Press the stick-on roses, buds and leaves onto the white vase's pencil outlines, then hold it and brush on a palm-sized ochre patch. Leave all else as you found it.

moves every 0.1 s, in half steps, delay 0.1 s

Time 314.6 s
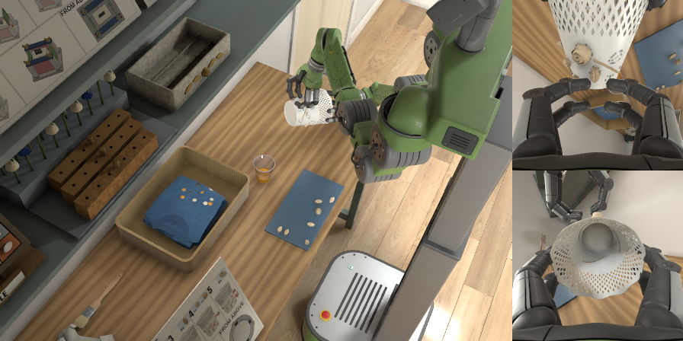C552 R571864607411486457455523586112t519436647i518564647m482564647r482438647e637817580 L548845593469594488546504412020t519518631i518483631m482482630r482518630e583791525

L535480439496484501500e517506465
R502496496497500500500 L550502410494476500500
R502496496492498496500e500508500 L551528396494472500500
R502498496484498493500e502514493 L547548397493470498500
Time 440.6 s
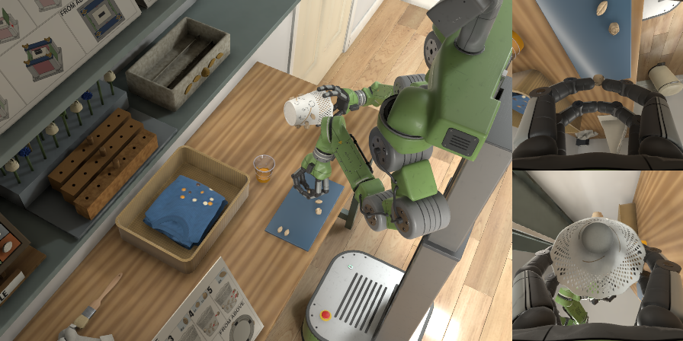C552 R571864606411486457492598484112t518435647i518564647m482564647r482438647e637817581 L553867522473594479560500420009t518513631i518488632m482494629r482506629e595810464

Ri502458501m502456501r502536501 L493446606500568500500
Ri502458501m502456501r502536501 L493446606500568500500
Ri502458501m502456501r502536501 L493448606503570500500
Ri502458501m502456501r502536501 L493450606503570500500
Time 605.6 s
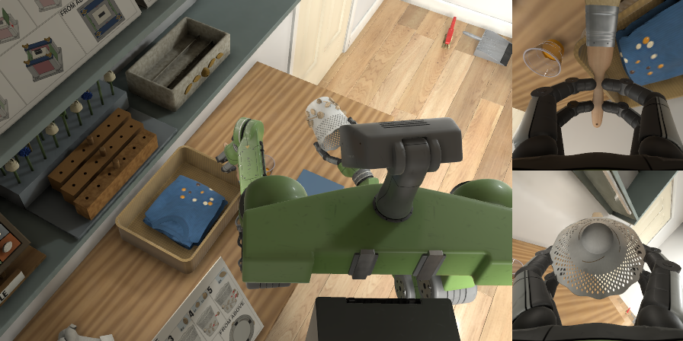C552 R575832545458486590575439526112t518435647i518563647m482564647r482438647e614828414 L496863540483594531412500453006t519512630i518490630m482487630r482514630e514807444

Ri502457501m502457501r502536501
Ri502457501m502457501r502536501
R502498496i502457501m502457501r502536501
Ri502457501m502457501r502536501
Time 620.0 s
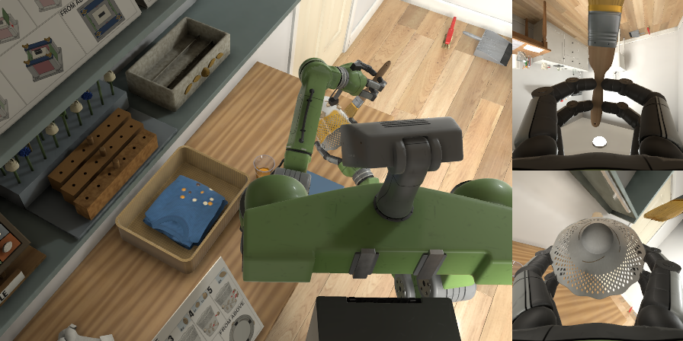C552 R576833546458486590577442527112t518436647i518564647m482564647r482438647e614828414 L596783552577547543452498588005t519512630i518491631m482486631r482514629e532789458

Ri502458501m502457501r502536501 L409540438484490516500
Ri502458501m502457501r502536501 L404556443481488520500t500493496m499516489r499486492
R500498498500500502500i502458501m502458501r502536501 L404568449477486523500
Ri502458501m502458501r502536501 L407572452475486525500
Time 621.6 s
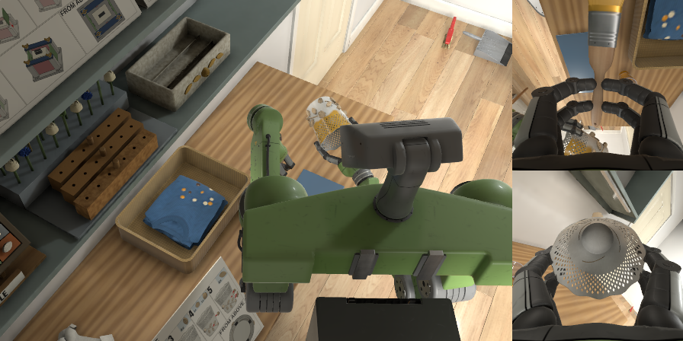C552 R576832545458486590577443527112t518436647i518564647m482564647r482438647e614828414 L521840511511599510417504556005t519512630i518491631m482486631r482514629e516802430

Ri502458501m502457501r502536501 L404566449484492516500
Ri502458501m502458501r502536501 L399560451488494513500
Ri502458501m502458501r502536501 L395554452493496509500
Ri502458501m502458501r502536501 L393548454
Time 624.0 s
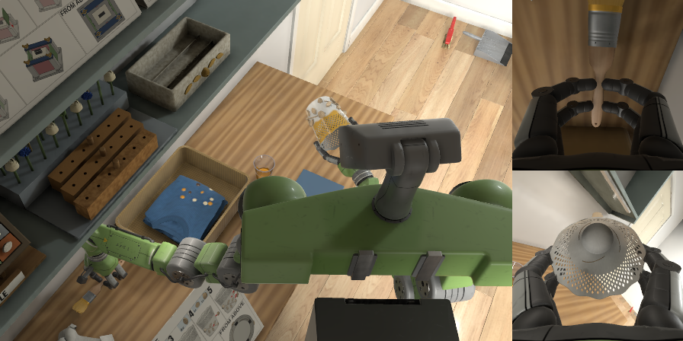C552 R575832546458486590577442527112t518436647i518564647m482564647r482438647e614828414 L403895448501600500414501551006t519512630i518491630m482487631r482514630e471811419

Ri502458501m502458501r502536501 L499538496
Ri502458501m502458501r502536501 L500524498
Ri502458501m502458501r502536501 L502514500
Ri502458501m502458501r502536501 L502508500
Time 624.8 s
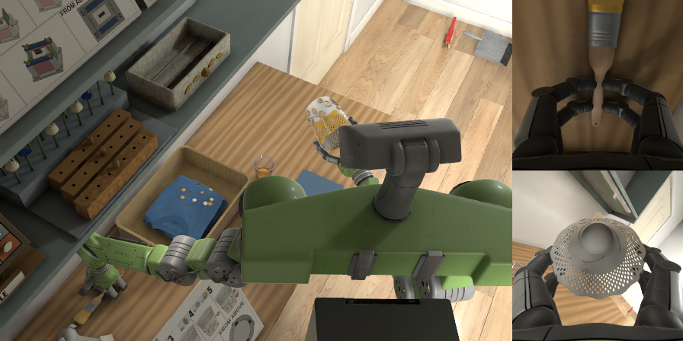C552 R575832546458486590577442527112t518436647i518564647m482564647r482438647e614828414 L402904447500600500414500551006t519512630i518491630m482487631r482514630e468811420

Ri502458501m502458501r502536501
Ri502458501m502458501r502536501 Lt500493496i500511493r500485492
Ri502458501m502458501r502536501 L502498498
Ri502458501m502458501r502536501
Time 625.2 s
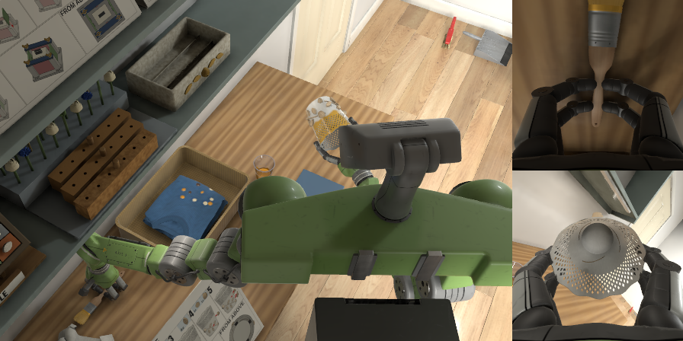C552 R575832546458486590577442527112t518436647i518564647m482564647r482438647e614828414 L402904447500600500414500551006t519512630i518491630m482487631r482514630e468811420

Ri502458501m502458501r502536501
Ri502458501m502458501r502536501 L502498498
Ri502458501m502458501r502536501
Ri502458501m502458501r502536501 Li500510494m500516489r500486493
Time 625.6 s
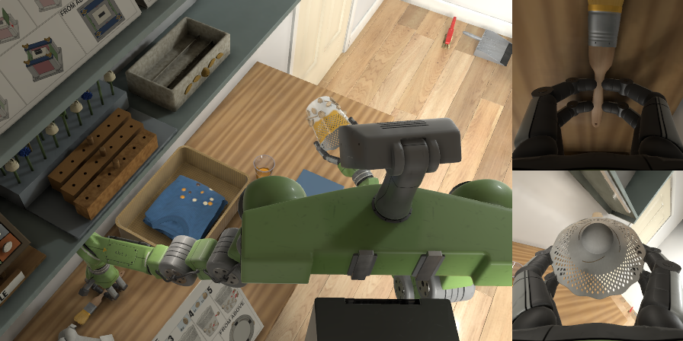C552 R575832546458486590577442527112t518436647i518564647m482564647r482438647e614828414 L402904447500600500414500551006t519512630i518491630m482487631r482514630e468811420

R501498496502498498500i502458501m502458501r502536501 L502500498t500497498i500505497m500508495r500493497
R499500492506494497500i502458501m502458501r502536501 Lt500501500i500501500m500501500r500499500
R494502485515488494500i502458501m502458501r502536501 Li500499500m500499500r500501500
R485506476524482489500i502458501m502458501r502536501 Lt500501500i500498500m500498500r500502500
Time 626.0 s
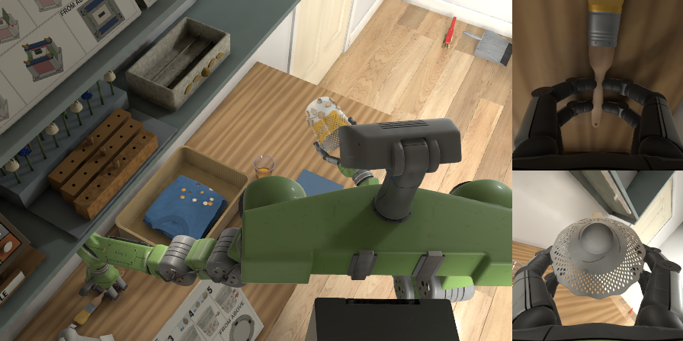C552 R575833545456484588575440527112t518436647i518564647m482564647r482438647e614829414 L402904447500600500414500551007t519514631i518490631m482487630r482514630e468810420

R476508469533476482500i502458501m502458501r502536501 Lt500502500i500497500m500497500r500503500
R469510460539470479500i502458501m502458501r502536501 L502500498t500503500i500496500m500496500r500504500
R463510455543466477500i502458501m502458501r502536501 L502496498t500510500i500488500m500491500r500509500
R462512453543464477500i502458501m502458501r502536501 L502492498t500512501i500486500m500491500r500509500
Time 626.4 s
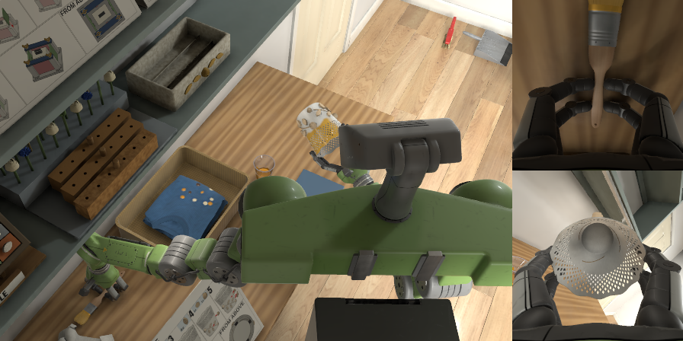C552 R570834539441474577564428525112t518435647i518564647m482564647r482438647e615829417 L402905447500600500414500551012t519515631i518488631m482484630r482517630e468811420

R460512451543464477500i502458501m502458501r502536501 L502482498i500489500r500506500
R460510451543464477500i502458501m502458501r502536501 L502468498t499503500m500496500
R458510452543466475500i502458501m502458501r502536501 L502454498
R458510452543466475500i502458501m502458501r502536501 L502444498
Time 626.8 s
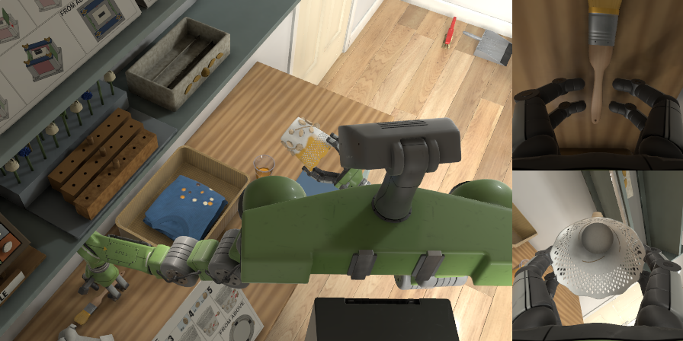C552 R561837529421467551546412515112t518435647i518563647m482564647r482438647e615827426 L402902447500600500414500551036t519527631i518475631m482475631r482525630e470811420

R458510452543464475500i502458501m502458501r502536501 L502440498
R458510452543464477500i502458501m502458501r502536501 L502444498
R457508454541464477500i502458501m502458501r502536501 L500454498
R457508454541464475500i502458501m502458501r502536501 L500466498
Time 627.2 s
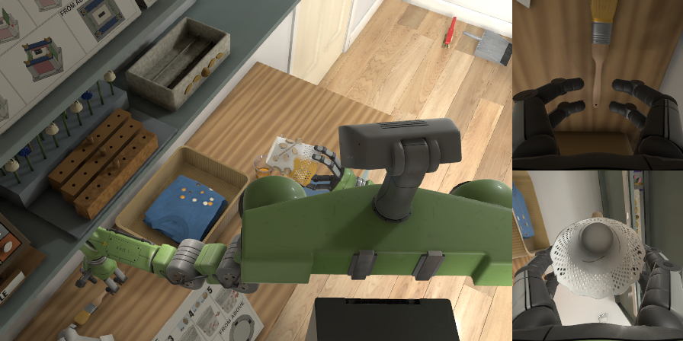C552 R551840517406472517527404493112t518435647i518563647m482564647r482438647e614822440 L402889447499600500414499551036t518526631i518474631m482474631r482525630e473811418

R459508456543464475500i502458501m502458501r502536501 L502480496
R459508456543464475500i502458501m502458501r502536501 L502490496
R459506456541466475500i502458501m502458501r502536501
R461506457541466475500i502458501m502458501r502536501
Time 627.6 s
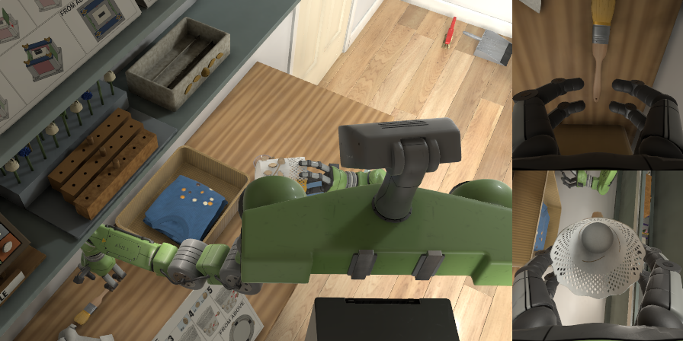C552 R542843508402489486515406469112t518435647i518564647m482564647r482438647e611817447 L402886447500600500414500551036t518526631i518474631m482474631r482525630e473811418

R463506457541466477500i502458501m502458501r502536501
R463504457541464477500i502458501m502458501r502536501
R461504459541464477500i502458501m502458501r502536501
R463506459543466477500i502458501m502458501r502536501
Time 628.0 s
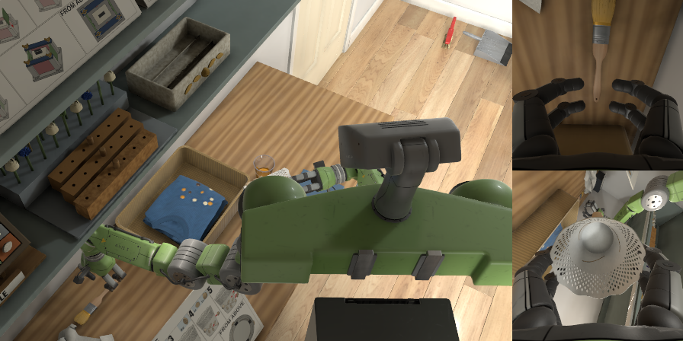C552 R535845500407510466510415448112t518435647i518564647m482564647r482438647e607815449 L402886447500600500414500551036t518526631i518474631m482474631r482525630e473811418

R463506459543466477500i502458501m502458501r502536501
R463506457541466477500i502458501m502458501r502536501
R463504461541466477500i502458501m502458501r502536501
R465508459541466477500i502458501m502458501r502536501
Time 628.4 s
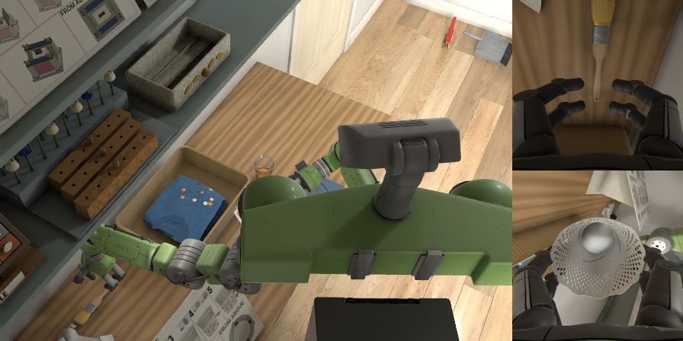C552 R527848492421537451512432428112t518435647i518564647m482564647r482438647e601813449 L402886447500600500414500551036t518526631i518474631m482474631r482525630e473811418

R465508459541466477500i502458501m502458501r502536501
R465508459541466477500i502458501m502458501r502536501
R465510459541466477500i502458501m502458501r502536501
R467510459541466477500i502458501m502458501r502536501
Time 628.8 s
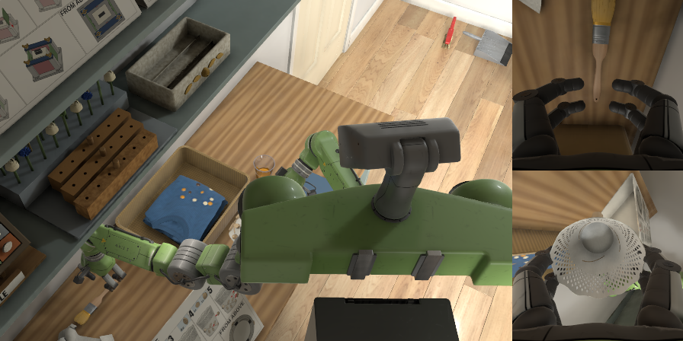C552 R520851484442564450522453414112t518435647i518564647m482564647r482438647e592812447 L402886447500600500414500551036t518526631i518474631m482474631r482525630e473811418

R467512459541466477500i502458501m502458501r502536501
R467512461543466477500i502458501m502458501r502536501
R467516461543468477500i502458501m502458501r502536501
R467518459541468477500i502458501m502458501r502536501
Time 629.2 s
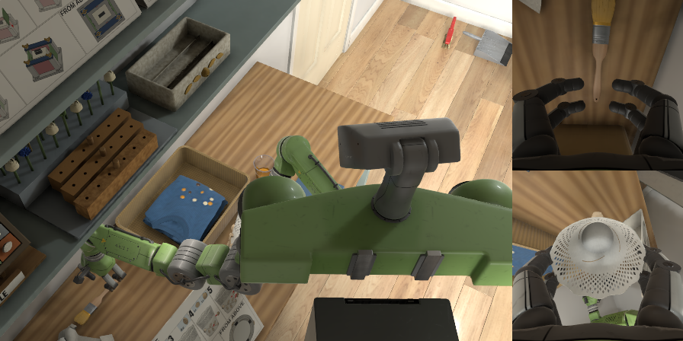C552 R513854476466586461537475411112t518436647i518564647m482564647r482438647e583812441 L402886447500600500414500551036t518526631i518474631m482474631r482525630e474811418

R469524460541466475500i502458501m502458501r502536501
R471528462541466475500i502458501m502458501r502536501
R476540467539470479500i502458501m502458501r502536501
R481554471533474482500i502458501m502458501r502536501
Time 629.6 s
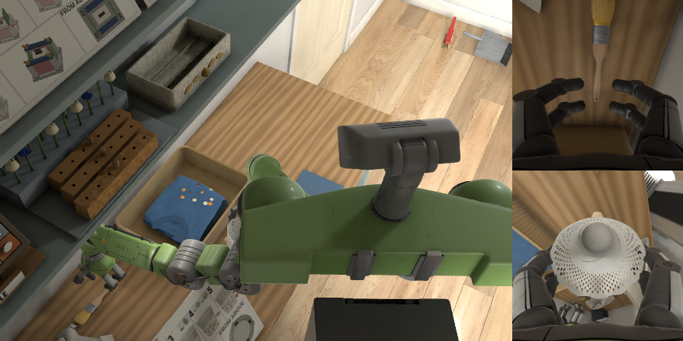C552 R506861469491599487557494418112t518436647i518564647m482564647r482438647e573812431 L402886447500600500414500551036t518526631i518474631m482474631r482525630e474811418

R488550482524482487500i502458501m502458501r502536501 L502496498
R497534492i502458501m502458501r502536501
R502520498502498500500i502458501m502458501r502536501
R504516499i502458501m502458501r502536501
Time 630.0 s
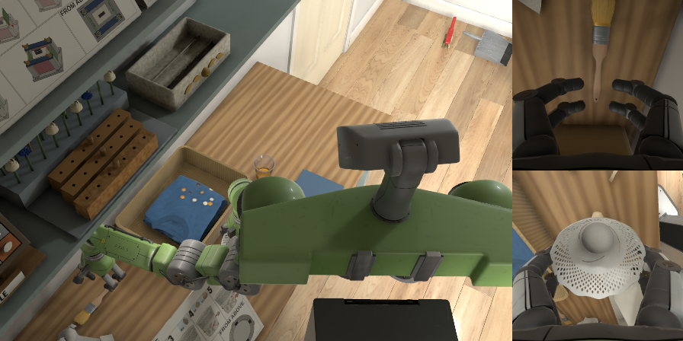C552 R504870466499600500565500424112t518436647i518564647m482564647r482438647e571812427 L402886447500600500414500551036t518526631i518474631m482474631r482525630e474811418

R502512498i502458501m502458501r502536501
R502508498i502458501m502458501r502536501 L502498498
Ri502458501m502458501r502536501
Ri501458501m501458501r502536501
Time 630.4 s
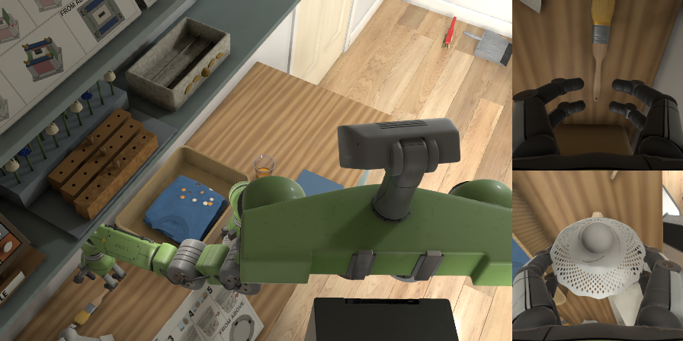C552 R504873466499600499566500425112t518436647i518564647m482564647r482438647e571813427 L402886447500600500414500551036t518526631i518474631m482474631r482525630e474811418

Ri501458501m501458501r502536501
Ri501458501m501458501r502536501
Ri501458501m501458501r502536501
Ri501458501m501458501r501536501
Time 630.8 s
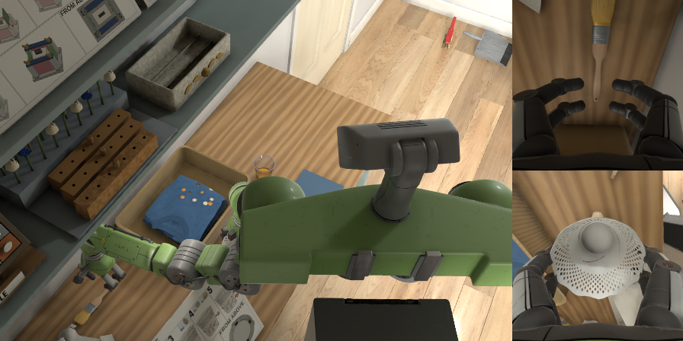C552 R504873466499600499566500424112t518436647i518564647m482564647r482438647e571813427 L402886447500600500414500551036t518526631i518474631m482474631r482525630e474811418

R502498496i501458501m501458501r501536501
R504498497i501458501m501458501r501536501
Ri501458501m501458501r501536501
Ri501458501m501458501r501536501
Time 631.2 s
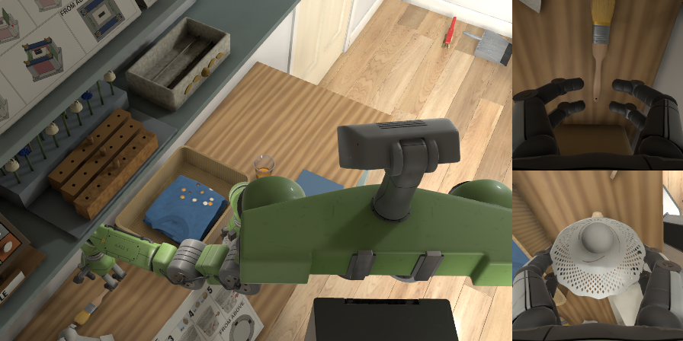C552 R504873466499600499566500424112t518436647i518564647m482564647r482438647e572813427 L402886447500600500414500551036t518526631i518474631m482474631r482525630e474811418

Ri501458501m501458501r501536501
Ri501458501m501458501r501536501
R502496498i501458501m501458501r501536501 Lt500495500i500503500m500503500r500497500
R502488498500498500500i501458501m501458501r501536501 Lt500497499i500503499m500502499r500498499
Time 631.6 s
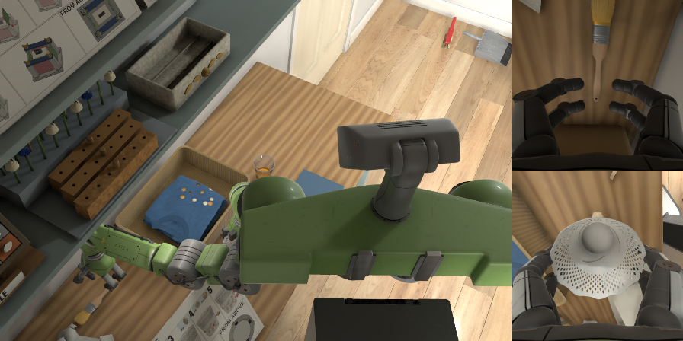C552 R504873466499600499566500424112t518436647i518564647m482564647r482438647e572813427 L402886447500600500414500551036t518526631i518474631m482474631r482525630e474811418

R504476501498498502500i501458501m501458501r501536501 Lt500495498i500508497m500507497r500493498
R507464505491504505500i501458501m501458501r501536501 Lt501500500i500501500m500501500r500500501
R513460510485514508500i501458501m501458501r501536501 Lt500498499i500505499m500505499r500495499
R519466512478526511500i501458501m501457501r501536501 Lt500500501i500499502m500500502r500500501
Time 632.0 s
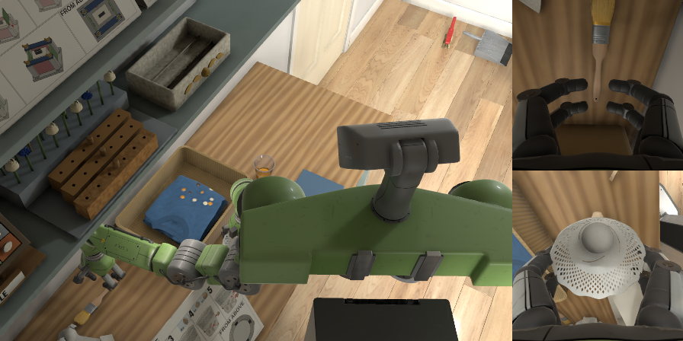C552 R504869467497600497565499424112t518436647i518564647m482564647r482438647e572813428 L402886447500600500414500551026t518521630i518480629m482479629r482521629e474811418

R521478513474536513500i501458501m501458501r501536501 Lt500499500i500504500m500503500r500496499
R518488514472542511500i501458501m501458501r501536501 Lt500495498i500508497m500508497r500491497
R517492512471544508500i501458501m501458501r501536501 Lt500500501i500499501m500499501r500501501
R517494510469544508500i501458501m501458501r501536501 Lt500501501i500496501
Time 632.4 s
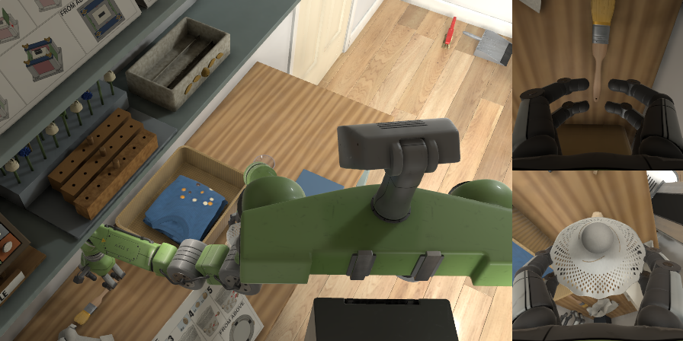C552 R508865470486597480543488411112t518436647i518564647m482564647r482438647e577813434 L402886447500600500414500551018t518519629i518484629m482484628r482515628e474811418

R515494510469544508500i501458501m501458501r501536501 Lm500495502
R513494508469542506500i501458501m501458501r501536501 Lr500503501
R511494505469542504500i501458501m501458501r501536501
R509492505467542502500i501458501m501458501r501536501
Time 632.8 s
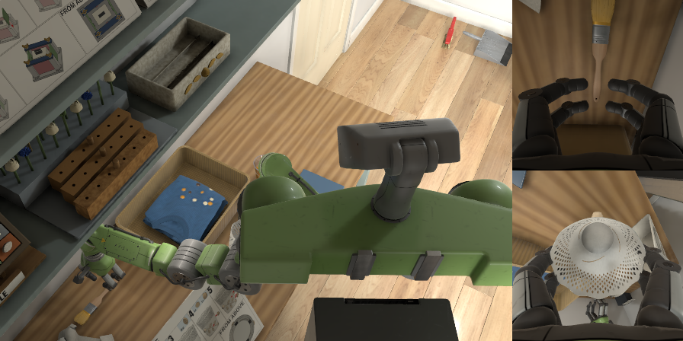C552 R510864471473590465516469406112t518436647i518564647m482564647r482438647e581813438 L402886447500600500414500551026t518521631i518479630m482479631r482520631e473811418

R510492503467542502500i501458501m501458501r501536501
R510490503466540502500i501458501m501458501r501536501
R510490501466540502500i501458501m501458501r501536501
R508486501466540502500i501458501m501458501r501536501
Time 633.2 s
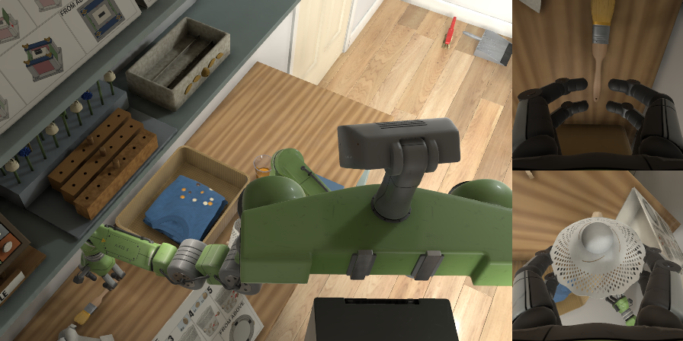C552 R511862472462581456492450414112t518436647i518564647m482564647r482438647e584813440 L402886447500600500414500551026t518521631i518479630m482479630r482521631e473811418

R510488499464540499500i501458501m501458501r501536501
R510486501462538499500i501458501m501458501r501536501
R512488502462536499500i501458501m501458501r501536501
R512486502462536499500i501458501m501458501r501536501
